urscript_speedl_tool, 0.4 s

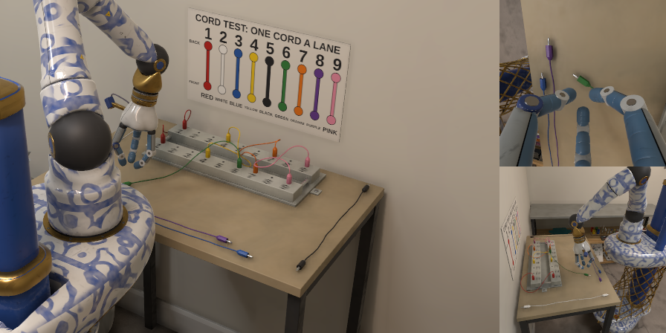R -243 870 1552, -21 97 -13, 83 24 51, 21, tips 0 -18 146, 16 9 146, -16 10 146. Base. Camera 940, 2 49 87, 100 -5 0

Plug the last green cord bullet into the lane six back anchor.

speedl(in_tool([0.001, 0.001, 0.045, 0.02, -0.01, 0.05]), a=5)
rq_move(218)
set_thumb([0.000, 0.000, 0.000])
set_index([0.000, 0.000, 0.000])
set_middle([0.000, 0.000, 0.000])
set_base([0.000, 0.000, 0.000])
